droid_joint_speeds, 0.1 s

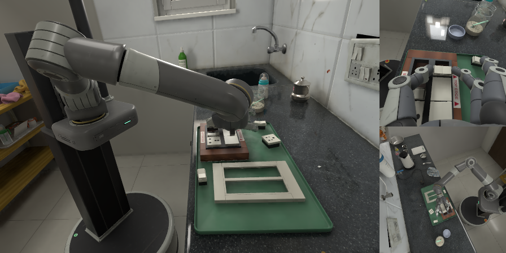R joints 34 60 63 94 -22 74 -37, 542 254 66, -37 68 -63, 85 53 7, 42, tips 0 -34 175, 30 95 177, 0 31 178, -30 95 176. Torso joints 685. Base. Camera 864 -397 444, -54 70 -46, 82 57 -9

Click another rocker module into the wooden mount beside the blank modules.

[0.00, 0.00, 0.00, 0.00, 0.00, 0.00, 0.00, 0.70, 0.000, -0.013, 0.001, 0.000, 0.000, 0.000, 0.000, 0.018, 0.002, 0.000, 0.000, 0.000, 0.000, 0.000, 0.000, 0.00]
